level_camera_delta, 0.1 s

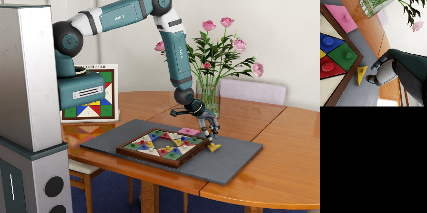R 207 572 1479, 30 94 -17, 61 -5 79, 11, tips 15 29 124, 15 65 126, 7 44 75. Base. Camera 1338, 0 29 96, 100 1 0

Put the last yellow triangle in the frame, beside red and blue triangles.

R497502505486477484501t500499500i500501500m500500500 B500500500
